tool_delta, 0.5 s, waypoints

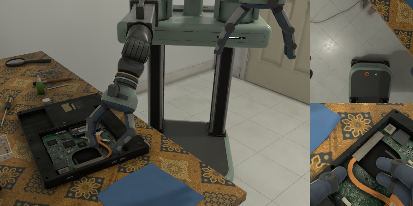R -118 428 599, -28 73 -62, -95 -15 26, 39, tips 0 -28 146, 12 28 147, -12 28 147. L 213 201 627, 0 100 0, -99 0 12, 126, tips 0 75 145, 12 -74 147, -12 -74 147. Camera 465, 0 47 88, 100 0 0

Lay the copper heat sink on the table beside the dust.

R496499503500500500501t500500500i500500500m500500500
